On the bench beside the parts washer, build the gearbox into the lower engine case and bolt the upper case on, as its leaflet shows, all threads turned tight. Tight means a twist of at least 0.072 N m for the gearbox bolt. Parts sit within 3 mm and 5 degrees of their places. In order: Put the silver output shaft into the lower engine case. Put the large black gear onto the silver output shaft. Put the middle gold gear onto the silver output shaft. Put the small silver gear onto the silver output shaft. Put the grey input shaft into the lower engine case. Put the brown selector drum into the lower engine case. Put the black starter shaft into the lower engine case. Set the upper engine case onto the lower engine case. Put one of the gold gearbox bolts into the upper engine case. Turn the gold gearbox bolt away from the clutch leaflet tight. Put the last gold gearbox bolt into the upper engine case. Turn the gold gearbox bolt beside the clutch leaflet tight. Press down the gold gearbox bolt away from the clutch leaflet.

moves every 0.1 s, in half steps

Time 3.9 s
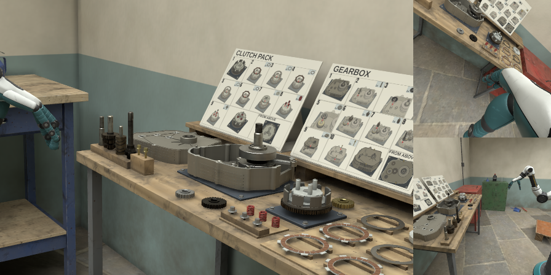C513 R416578543500600501589500546096t515488623i521606624m504606625r487607622l472604602e349592522

R498496501
R498498501
hold
Re493498494
Re490494491
R496496501e488490491
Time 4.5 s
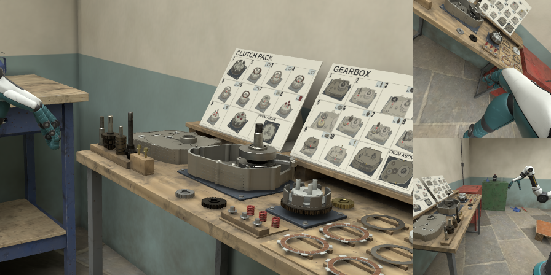C513 R416578543500600501589500546096t515488623i521606624m504606625r487607622l472604602e348591522

Re486492490
Re484488490
Re482486489
Re480484489
Re478482488
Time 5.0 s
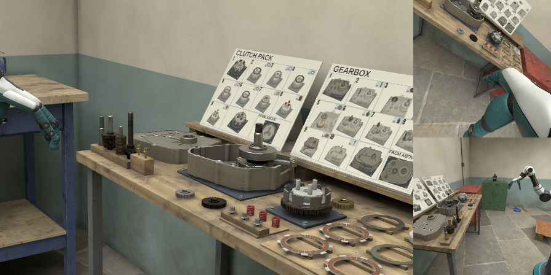C513 R415578543500600501589500546096t515488623i521606624m504606625r487607622l472604602e344588520

Re476480488
Re477478486
Re476478488
Re478476488
Re478476488
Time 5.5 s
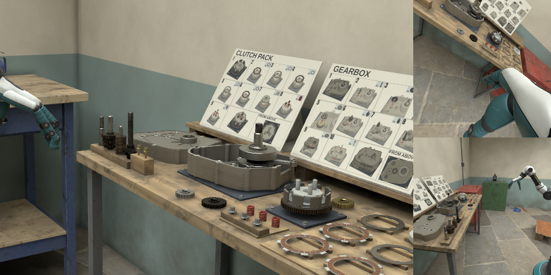C513 R415578543500600501589500546096t515488623i521606624m504606625r487607622l472604602e338582518

Re478476488
Re478474488
Re478472488
Re480472489
Re480472489
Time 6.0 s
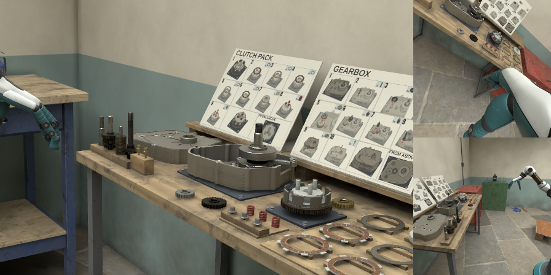C513 R415578543500600501589500546096t515488623i521606624m504606625r487607622l472604602e333576515

Re482474491
R498496501e484474492
Re487478493
Re489482493
R498496501e491486494
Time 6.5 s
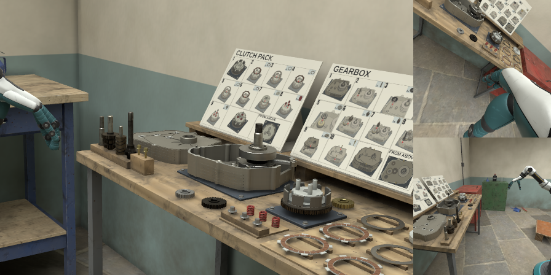C513 R416578543500600501589500546096t515488623i521606624m504606625r487607622l472604602e329570514

Re493488494
R496494501
Re497494495
hold
hold
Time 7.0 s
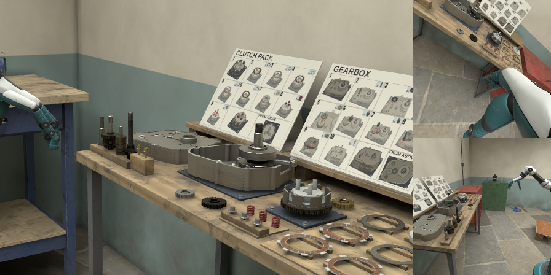C513 R415578543500600501589500546096t515488623i521606624m504606625r487607622l472604602e327568514

R498496501
hold
hold
hold
R495480505500498500500t500510501i500490501m500489500r500489500l500492504
R492470508498494500500t500512501i500488501m500488500r500488500l500491505
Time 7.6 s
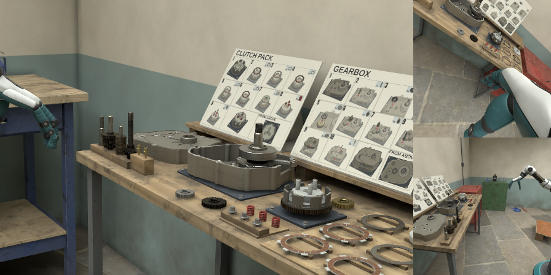C513 R415576544500600500589500546090t515494624i521598626m504600625r488600622l472600605e328567514

R493480513499494498500t500513501i500487500m500488500r500489500
R495502513500494500500t500512500i500489500m500488500r500488500l501493503
R496508509500496500500t500512500i500488500m500488500r500488500l501491503
R497502503t500512500i500488500m500488500r500488500l500490502
Rt500511500i500488500m500488500r500488500l500487501
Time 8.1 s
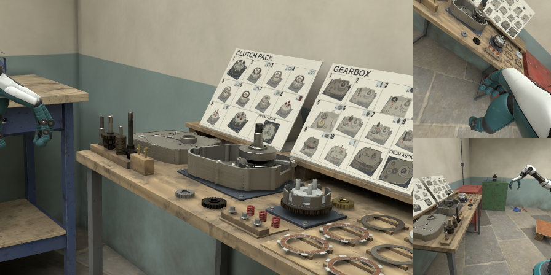C513 R415576546500600500587500550055t515512625i521581625m504582625r488583622l473587610e328567515

Rt500510500i500488500m500488500r500488500l500489500
Rt500509500i500490500m500489500r500489500l500490499
Rt500509500m500495500r500495500l500491500
Rt500503500m500496500r500496500l500496500
R496492501m500499500l500497500
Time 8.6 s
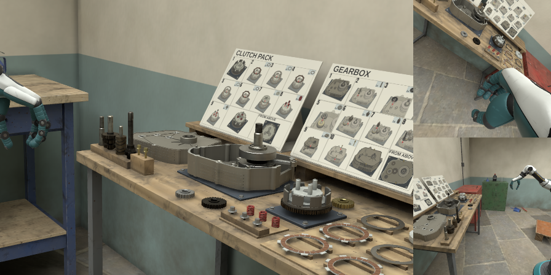C513 R415576546500600500587500550028t515525625i521567625m504568625r488568622l472571609e328567515

R496490501t500504499i500497499m500497499
R496492501t500501500i500499500m500499500
Rt500505499i500498500m500499500
Rt500500501i500501500m500501500
Rt500499500i500501500
Ri500502500
Rt500495501i500508502m500503501r500499499
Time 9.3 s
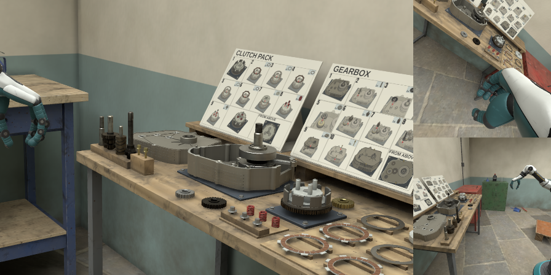C513 R414576546500600500587500550025t515527624i521566625m504567625r488567622l472569609e328567515

Rt500483502i501519503m500513502r501487491l502493498
Rt500473501i502531500m501526502r502475473l505477487
Rt500471498i502529497m502527501r502476455l507470468
Rt500478496i502519496m502525498r502488460l505480459
Rr501498479l501495470
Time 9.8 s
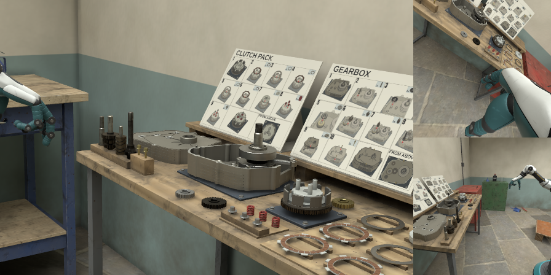C513 R414576546500600500587500550087t515496625i523602626m505596628r490539582l479540584e328567515

Rt500494499l500501484
Rr500500498l500500496
Rr500501496l500500497
B501500501
B505499505
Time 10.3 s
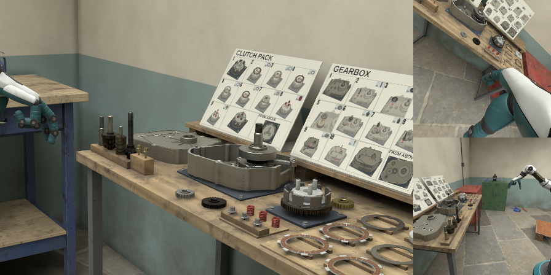C513 R414576546500600500587500550096t515487623i524606624m506606625r490540567l479539560e328567516

B510498509
B515498514
B520497518
B524496522
R501498504 B528496526
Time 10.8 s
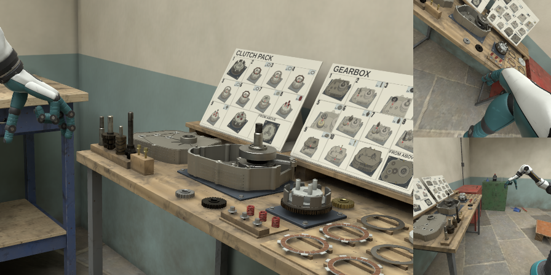C513 R422576558500600500584500554096t515487623i524606624m506606625r491540567l479539560e338567523

B532495530
B536495534
B539494537
B543494540
B545494542
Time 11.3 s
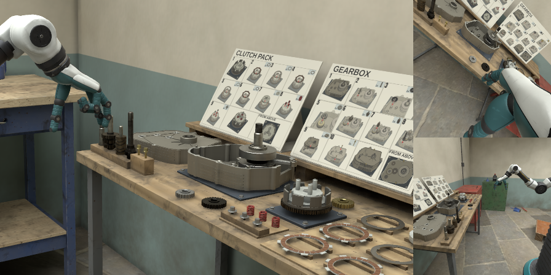C513 R438575587500600500576500565096t515487623i524606624m506606625r491540567l479539560e358567542

B547494544
B548494545
B550494547
B552493548
B551493548
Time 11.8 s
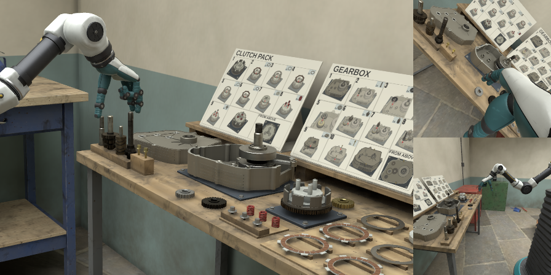C513 R452575629500600500564500577096t515488623i524606624m506606625r491540567l479539560e382567571

B551493548
B551493548
B550493547
B548494545
B547494544
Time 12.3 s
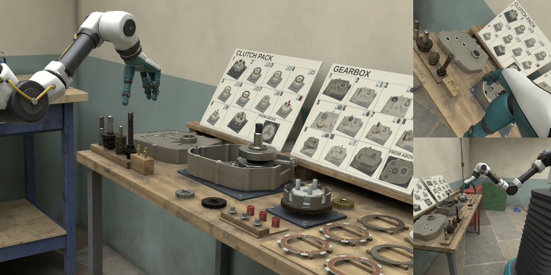C513 R460576673500600500550500587096t515488623i524606624m506606625r491540567l479539560e400567604

B545494541
B542494539
B539495536
B535495533
B531495529
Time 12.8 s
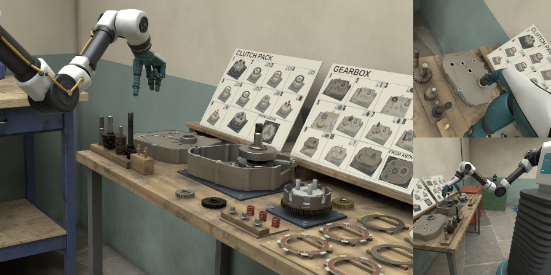C513 R461576707500600500539500592096t515488623i524606624m506606625r491540567l479539560e411567632

B527496525
B523497521
B518497517
B514498513
B509499509
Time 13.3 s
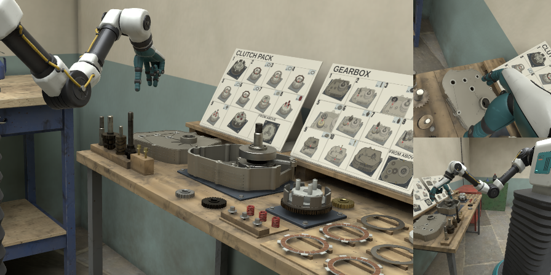C513 R459576729500600500531500595096t515488623i524606624m506606625r491540567l479539560e415567648

B504499504
hold
hold
hold
hold
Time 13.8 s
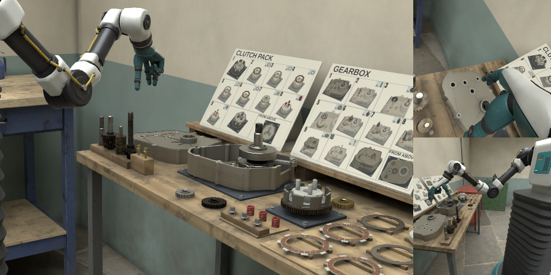C513 R458575730500600500530500595096t515488623i524606624m506606625r491540567l479539560e416567649

hold
hold
hold
hold
hold
R484486500500488500500t500512502i500490502m500493500
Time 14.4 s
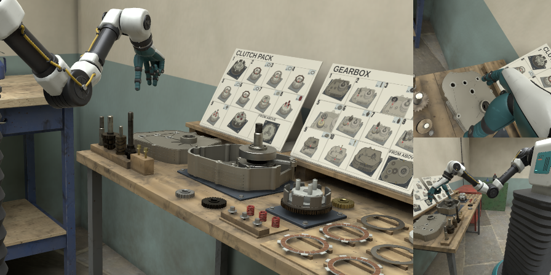C513 R458576730500600500530500595096t515488623i524606624m506606625r491540567l479539560e415567650

R468482502500476500500t500517502i500484502m500488500
R449502507500468500500t500515501i500486501m500488500
R432532514500464500500t500510500i500490500m500488500
R422544523500462500500t500510500i500491500m500488500
R418540530500460500500t500513500i500490500m500488500
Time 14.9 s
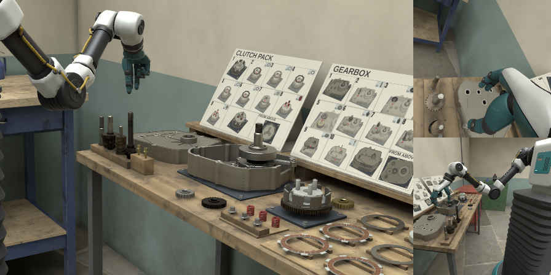C513 R446580733500600500503500600063t515509625i524586626m506588625r491540567l479539560e410569651

R416532536500460500500t500511500i500490500m500488500
R415528542500462500500t500509500i500489500m500488500
R418530547502462500500t500509500i500488500m500488500
R426540545502462500500t500502499i500496499m500498499
R451550531500466500500t501513497i499492498m500493498r500501498l500500498
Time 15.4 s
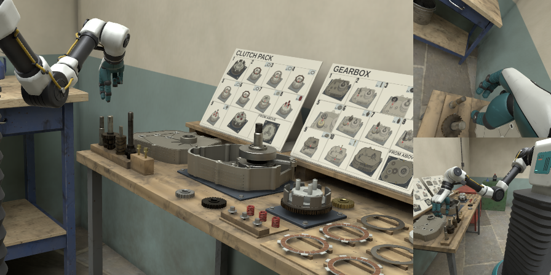C513 R426589744500600500470500595031t515523625i524569626m506570625r491540567l479539560e399568658

R473556516500472500500t500504499i500496499m500497499r500500499l500500499
R493536504502484500500t501513497i499492498m500492498r499500498l500500498
R498514500502494500500t500497501i500501501m500500501r499500501l500500501
Rt500504499i500499500m500498500r500501500l501500500
Rt499495501i501503501m500502501r500500501l500500501
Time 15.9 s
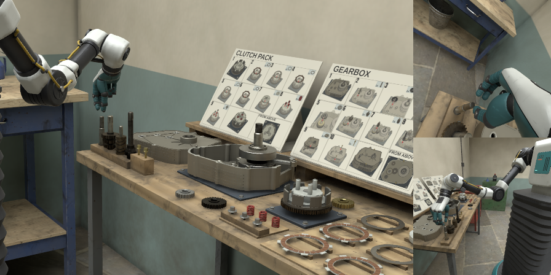C513 R423597746500600500457500590019t515531623i523564625m506565624r490540565l479539559e398568659

Rt500496501m500501501
Rl500500501
R498500500
R498518500
R500538500
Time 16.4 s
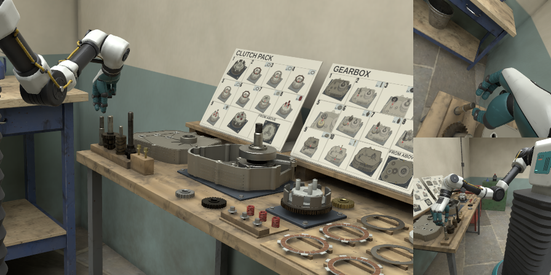C513 R422599747500600500457500590024t515527624i524566625m506567625r490540566l479539560e398568658

R498550500
R499548498
R497530497
hold
hold
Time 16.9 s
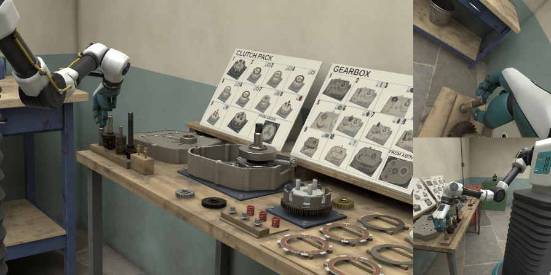C513 R423608746500600500457500590024t515527624i524566625m506567625r490540566l479539560e398569657

hold
Rt500504500i500496500m500495500
hold
Rt500504500i500496500m500495500
Rt500503500i500496500m500495500
Rt500503500i500496500m500495500
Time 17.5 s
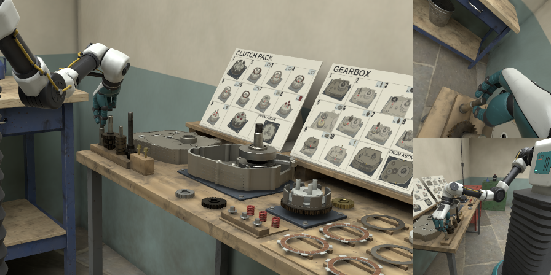C513 R423608746500600500457500590014t515532624i524561625m506560625r490540566l479539560e398570657

Rt500503500i500496500m500495500
Rt499503500i500495500m500495500
Rt499499500i500495500m500495500
Rt500501500i499500500m500499500
Rt501507498i499499499m500499498r500500499l500500499
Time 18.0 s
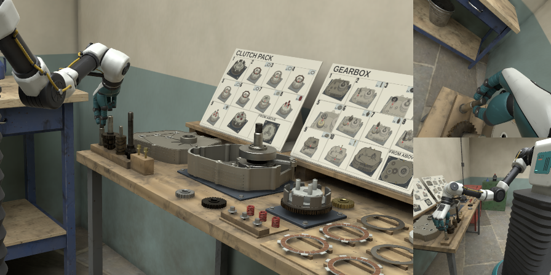C513 R423608746500600500457500590008t515532625i524556626m506554626r490540566l479539560e398570657

Rt501512497i499498499m500497498r500500497l500500497
Rt501512496i499495498m500495497l501500497
Rr500500497
Ri499494498m499493497r500500497l501501498
R498484500500502500500l501501498
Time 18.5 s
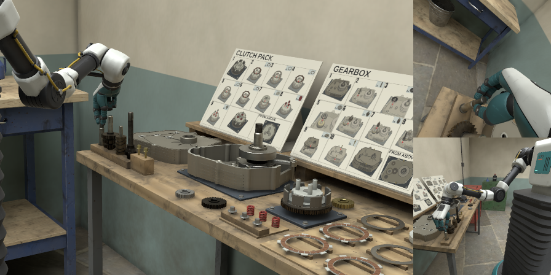C513 R423608746500600500457500590005t515535624i524557625m506554625r490540561l479540556e398570657

R498466500500510500500r500500497l500500498
R498444500500516500500m500496498l500500498
R500428500500520500500r500501497l500500498
R506420500500524498500
R518418501500528498500r500501498l500501498
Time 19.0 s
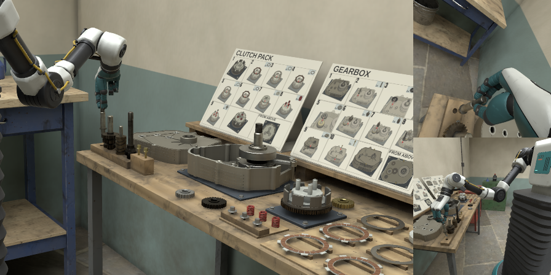C513 R424594747500600501473499596005t516536624i524557625m506553625r490541558l479540553e396569658

R532428498500530500500
R547438495500532500500
R563450489500534500500i498493497r500501499l500501499
R576458487500534500500
R586466479500534500500
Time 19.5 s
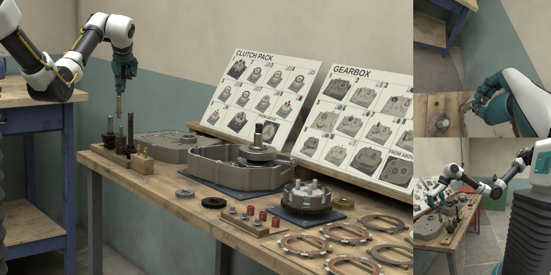C513 R439581745500600501501499600005t516536624i524557625m506553625r490542556l478542551e402566659

R590472472500534500500i499493498r499502499
R594476464500534498500
R595480459500534498500
R594484454500534498500
R594488450500534500500
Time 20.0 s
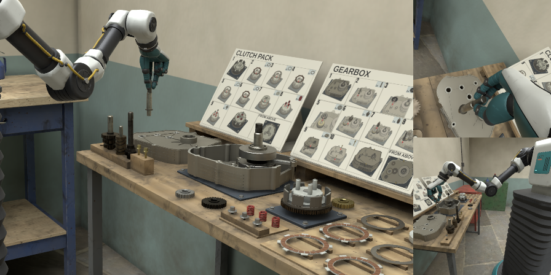C513 R464577736500600501531499595004t516536624i525557625m506553625r490543555l478542551e416563654

R591490445500534500500
R589492442500534498500
R588492440500534498500
R587492436500534498500
R583494433500534498500
